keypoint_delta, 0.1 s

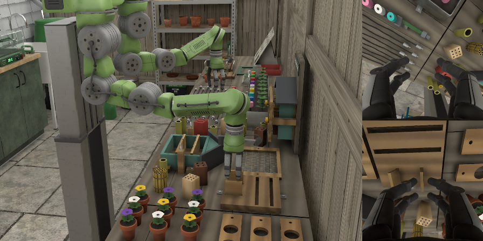R 160 662 1241, -1 100 0, -19 0 -98, 20, tips 19 -18 147, 18 18 147, -18 18 147, -18 -18 146. L 158 559 1976, 0 100 0, 30 0 -95, 56, tips 18 36 147, 18 -36 146, -18 -36 146, -18 36 146. Base. Camera 771, -1 35 94, 100 3 0

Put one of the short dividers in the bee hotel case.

R500503501501499494503499503t500500500i500500500m500500500r500500500 L499500501499500504502500495t500500500i500500500m500500500r500500500 B500500500
